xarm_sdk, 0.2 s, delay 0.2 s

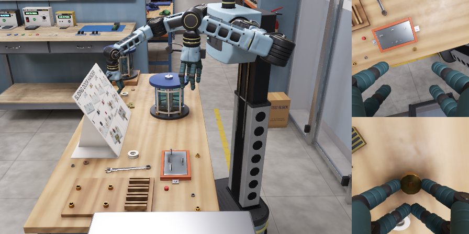R 574 -272 40, 0 0 -100, 84 -54 0, 24, tips 19 -19 130, 19 21 131, -19 7 127, -19 -6 127. L 364 408 321, 1 -1 -100, -55 -84 0, 56, tips 19 36 131, 19 -37 131, -19 -36 131, -19 36 131. Base. Camera 732 1530 755, -24 -87 -44, -96 27 -1
right.set_servo_cartesian([573.5, -271.7, 39.9, 179.8, -0.2, 57.6])
right.set_gripper_position(180)
right.move_thumb(18.6, -19.1, 130.5)
right.move_index(18.6, 20.9, 130.5)
right.move_middle(-18.6, 7.0, 126.8)
right.move_ring(-18.6, -6.3, 127.0)
left.set_servo_cartesian([364.5, 408.1, 321.3, 179.9, -0.9, -33.1])
left.set_gripper_position(429)
left.move_thumb(18.8, 36.0, 130.8)
left.move_index(18.6, -36.6, 130.7)
left.move_middle(-18.6, -36.1, 130.8)
left.move_ring(-18.6, 35.9, 131.2)
base.move(0.0, 0.0, 0.0)

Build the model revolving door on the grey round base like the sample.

right.set_servo_cartesian([533.4, -233.2, 133.0, 180.1, -0.2, 76.8])
right.set_gripper_position(66)
right.move_thumb(18.6, -12.6, 128.8)
right.move_index(18.6, 10.5, 127.7)
right.move_middle(-18.6, 10.0, 128.1)
right.move_ring(-18.6, -8.8, 127.9)
left.set_servo_cartesian([363.0, 408.0, 321.7, 179.9, -0.9, -33.1])
left.set_gripper_position(428)
left.move_thumb(18.6, 36.5, 130.9)
left.move_index(18.6, -36.8, 130.9)
left.move_middle(-18.6, -35.8, 130.8)
left.move_ring(-18.6, 36.1, 131.6)
base.move(0.0, 0.2, 0.0)
